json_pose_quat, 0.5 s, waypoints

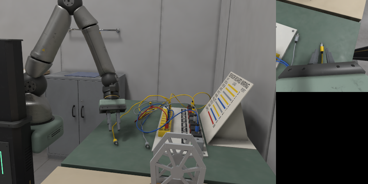R 23 -370 59, -53 -24 -82, -42 91 0, 24. Base. Camera -896 -620 413, 97 16 -21, 17 -98 3
{"arm": {"position": [0.023, -0.370, 0.059], "rotation": [0.297, 0.207, -0.930, 0.063], "gripper": 0.024}, "base": [0.000, 0.000, 0.000]}

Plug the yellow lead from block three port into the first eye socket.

{"arm": {"position": [0.007, -0.378, 0.019], "rotation": [0.391, 0.192, -0.897, 0.082]}}
